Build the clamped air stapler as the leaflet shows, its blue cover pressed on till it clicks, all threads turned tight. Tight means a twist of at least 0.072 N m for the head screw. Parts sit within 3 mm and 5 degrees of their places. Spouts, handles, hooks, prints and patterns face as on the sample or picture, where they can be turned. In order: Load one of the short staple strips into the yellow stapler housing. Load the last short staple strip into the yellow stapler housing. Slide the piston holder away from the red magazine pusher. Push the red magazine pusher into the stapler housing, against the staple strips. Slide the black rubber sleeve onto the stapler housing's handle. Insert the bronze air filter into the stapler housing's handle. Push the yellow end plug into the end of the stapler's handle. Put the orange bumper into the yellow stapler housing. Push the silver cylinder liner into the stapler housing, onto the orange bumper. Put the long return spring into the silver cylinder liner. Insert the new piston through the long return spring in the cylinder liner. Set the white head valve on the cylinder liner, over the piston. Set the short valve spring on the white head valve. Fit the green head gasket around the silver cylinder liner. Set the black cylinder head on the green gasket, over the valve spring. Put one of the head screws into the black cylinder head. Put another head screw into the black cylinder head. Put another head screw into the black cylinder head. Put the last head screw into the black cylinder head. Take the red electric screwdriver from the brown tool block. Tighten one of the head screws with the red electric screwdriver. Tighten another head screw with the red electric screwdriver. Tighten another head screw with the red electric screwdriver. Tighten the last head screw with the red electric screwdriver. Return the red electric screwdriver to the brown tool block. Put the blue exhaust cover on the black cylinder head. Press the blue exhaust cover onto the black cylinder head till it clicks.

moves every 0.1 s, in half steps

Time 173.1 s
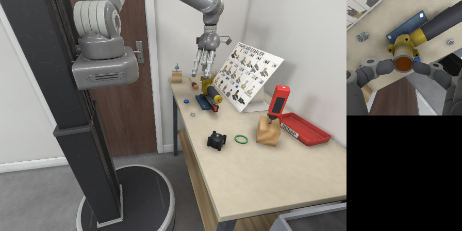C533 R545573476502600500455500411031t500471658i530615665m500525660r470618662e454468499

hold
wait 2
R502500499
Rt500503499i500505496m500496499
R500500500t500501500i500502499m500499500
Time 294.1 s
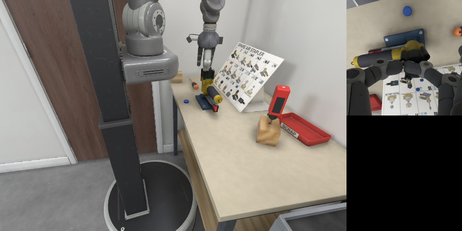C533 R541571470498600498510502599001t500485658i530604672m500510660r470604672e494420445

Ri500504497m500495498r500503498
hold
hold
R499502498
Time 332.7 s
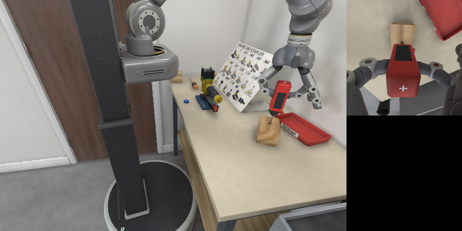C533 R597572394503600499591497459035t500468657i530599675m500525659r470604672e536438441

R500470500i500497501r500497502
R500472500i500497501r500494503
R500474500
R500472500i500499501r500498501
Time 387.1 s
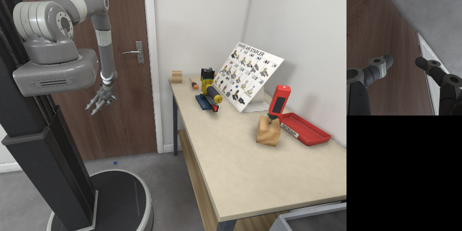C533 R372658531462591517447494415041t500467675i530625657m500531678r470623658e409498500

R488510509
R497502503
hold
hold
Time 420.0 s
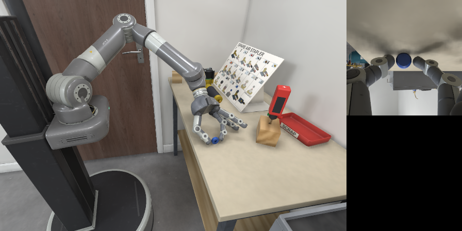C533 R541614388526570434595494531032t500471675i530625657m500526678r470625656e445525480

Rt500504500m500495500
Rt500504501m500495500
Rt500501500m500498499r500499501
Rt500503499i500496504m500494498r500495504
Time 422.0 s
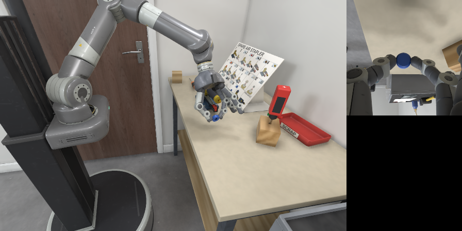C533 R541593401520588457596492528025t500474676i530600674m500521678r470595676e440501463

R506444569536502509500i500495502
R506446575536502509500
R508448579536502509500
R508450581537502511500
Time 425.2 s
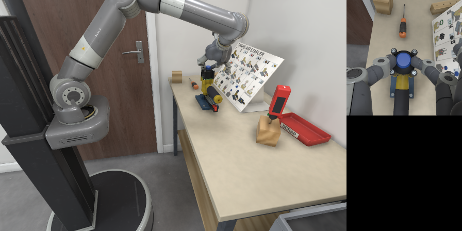C533 R546569473488572569599501516025t500474676i530595676m500521678r470595676e459497438

hold
Rt500504499m500495499
Rt500501500m500500501
Rt500498500m500502500
Rt500497500m500503500
Rt500496500m500504500
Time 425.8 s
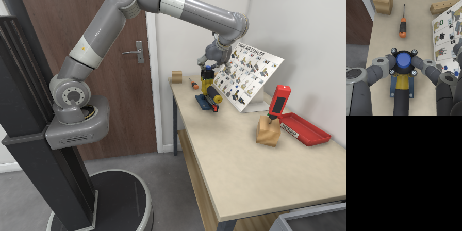C533 R546569473488572569599501516029t500472676i530595676m500524679r470595676e459497438

hold
Rt500499500i500507497m500504500r500507497
Ri500518490r500517491
R500492500497500499500i500520488r500517491
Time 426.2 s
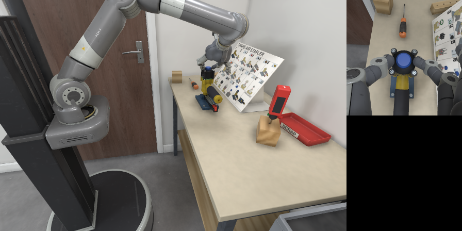C533 R546569473488572569599501516035t500469676i530602673m500528679r470602673e459497438

R500480500490500497500i500516489r500516489e489496511
R499470503486500497500t500505500i500515489m500494500r500516487
R500468504484500498500r500512490
R501474502482500498500t500505500m500494500
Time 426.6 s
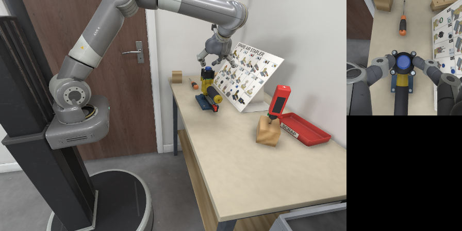C533 R546563474489578562599501516029t500472676i530624658m500525679r470622659e456496440

R499486503480500497500t500505500m500493499
R499496507474500495500t500505500m500494499
R499498507467500494500t500505500m500494500
R499498507465500494500t500505500m500495500
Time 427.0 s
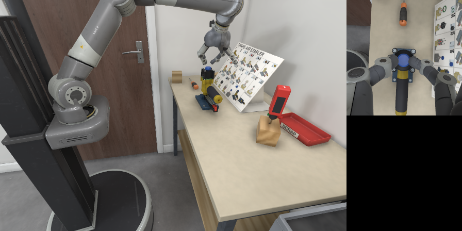C533 R546562474491587548599501516018t500477676i530624658m500518678r470624657e453496444

R499498507464500495500t500505500m500495500
R500498506463500493500t500505500m500494500e488518541
R499498509463498493500t500505500m500495500
R497500510465498494500t500505500m500495500
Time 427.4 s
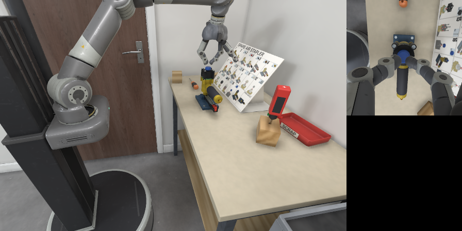C533 R546561475496598519599501515005t500483676i530624658m500511678r470624657e450499452

R498500505470500495500t500505500m500495500
R500500504477500496500t500505500
R499500503484500498500t500505500
R501502502489500500500t500504498m500493497r500500501
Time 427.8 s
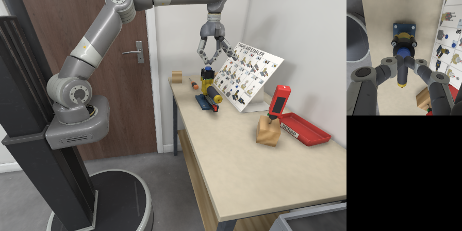C533 R546562476499600501599501515000t500488676i530624658m500508679r470624657e449502458

R500500500t500506497i500495504m500489495r500493506
Rt500503498i500493506m500494497
Rt500503499r500492506
Rr500492506
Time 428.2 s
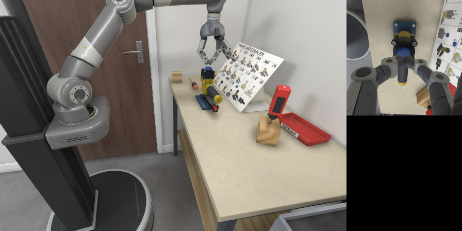C533 R546562476499600499599501515000t500488676i530617664m500507678r470617663e450503458

R500504500r500493505
R500510500t500503499m500495498
R500516500
R501516502
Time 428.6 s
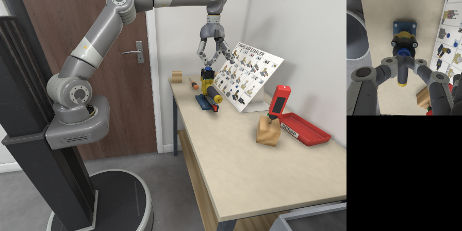C533 R546564476499600499599501515000t500488676i530616664m500507678r470611667e450503459

R501512502t500502499m500496498
R500510500
R500514500t500505498i500502499m500492497r500502499
R500518500i500502498r500504498
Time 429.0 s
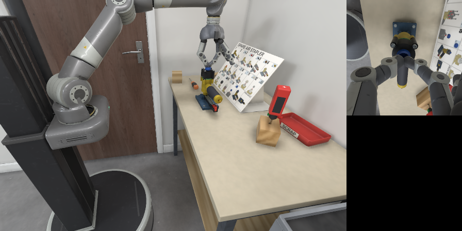C533 R546565476499600499599501515000t500488676i530616664m500507677r470611667e449503459

R500524500i500503497r500504497
R500528500i500500499r500503498
R500528500i500499501m500491497r500504496
hold
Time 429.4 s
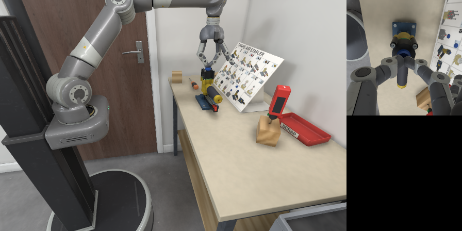C533 R546565476500600500599500515000t500488676i530617663m500507677r470614666e449503459

hold
R500518500
R500510500
R500502500r500505496
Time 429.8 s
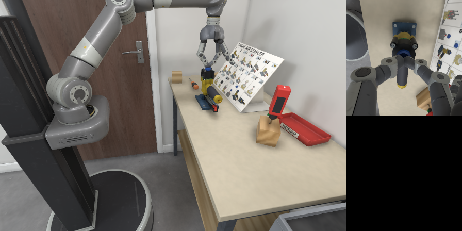C533 R546565476500600500599500515000t500488676i530617664m500507677r470614666e449503459

R500494500
Rt500500499i500502498m500499499
R499496498t500490500i500505495m500512500r500505496
Rt500483500i500507494m500520500r500505496
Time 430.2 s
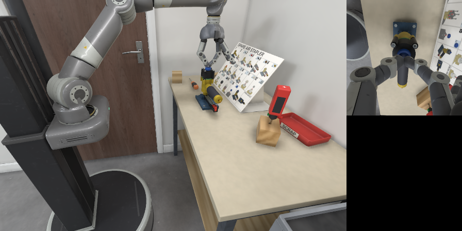C533 R546564476499600499599501515000t500486675i530618662m500509677r470617664e450503458

R500498500t500484501i500507495m500519501r500505496
Rt500489500r500505496
R500500500m500505500r500505496
hold
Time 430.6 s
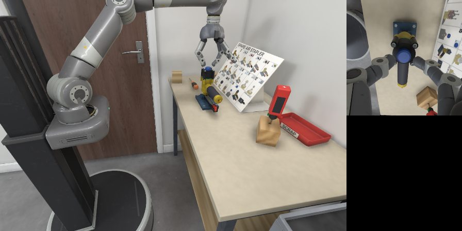C533 R546564476499600499599501515033t500471676i530624657m500527678r470622659e449503458

R500502500
R500508500e497504508
R500516500e496504510
R500518500e499504507
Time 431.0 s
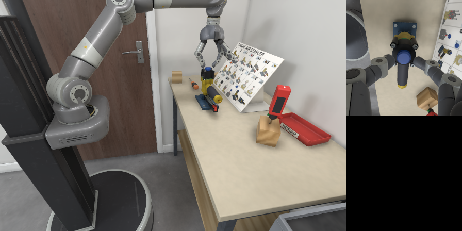C533 R546566476499600499599501515034t500470676i530624658m500528678r470625657e449504460

R500514500
R500508500
hold
hold
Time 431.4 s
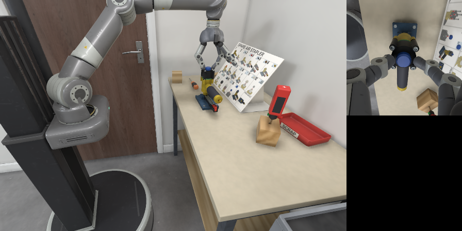C533 R546568476499600499599501515035t500470676i530624658m500528678r470625657e449504460

Rt500504500m500496500
Rm500495500
Rt500504500
Rt500504500m500495500
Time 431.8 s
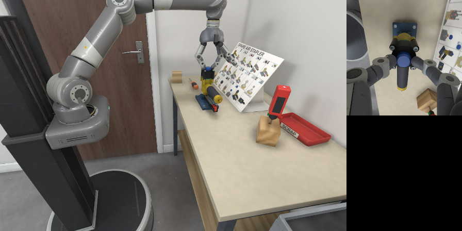C533 R546568476499600499599501515027t500473676i530624658m500524678r470625657e449504460

Rt500499500m500495500
Rt500501500m500499500
Rt500504499i500499500m500494498r500498502
Rt500506498i500497503m500493497r500495505
Rt500507498i500495504m500491497r500493506
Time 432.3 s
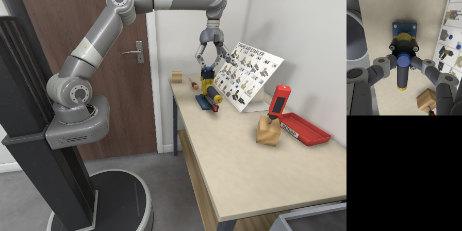C533 R546568476499600499599501515024t500474676i530620661m500522678r470622660e449504460

Rt500507498i500495504m500490497r500493506
Ri500495504r500493505
Ri500493505r500494504
Rr500496503
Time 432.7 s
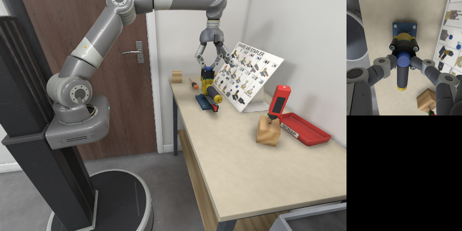C533 R546568476499600499599501515023t500475675i530613666m500521678r470613666e449504460

Rr500494504
R500498500i500496503r500494504
R500496500
Rt500505498i500497502m500492497r500497502
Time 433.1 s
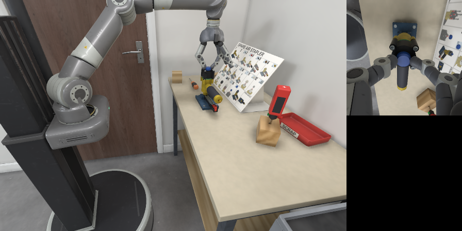C533 R546567476499600499599501515021t500476675i530609670m500520678r470608670e449504460

R499496498t500504499i500502499m500494498r500499500
hold
Ri500504497m500495499r500502498
Ri500505496m500495499r500503498
